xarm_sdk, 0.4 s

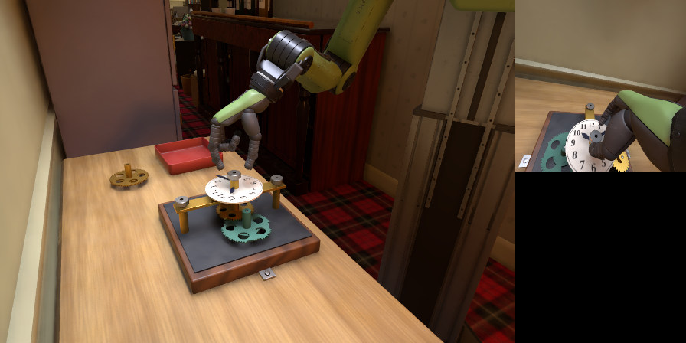R 445 -293 157, 19 18 -97, 67 -75 -1, 23, tips 15 20 124, 15 73 125, 6 44 75, -10 41 66. Base. Camera 869 114 430, -69 -57 -44, -64 77 1
arm.set_servo_cartesian([445.4, -292.6, 156.6, -179.6, -15.0, 41.7])
arm.set_gripper_position(200)
arm.move_thumb(15.0, 20.5, 124.3)
arm.move_index(14.9, 72.6, 125.1)
arm.move_middle(6.2, 43.5, 74.8)
arm.move_ring(-10.0, 40.6, 66.5)
base.move(0.0, 0.0, 0.0)

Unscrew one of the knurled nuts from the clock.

arm.set_servo_cartesian([446.2, -293.2, 137.1, -179.9, -16.0, 42.8])
arm.set_gripper_position(201)
arm.move_thumb(15.2, 20.6, 124.7)
arm.move_index(14.8, 73.0, 124.9)
arm.move_middle(6.1, 42.8, 74.4)
arm.move_ring(-10.0, 40.6, 66.6)
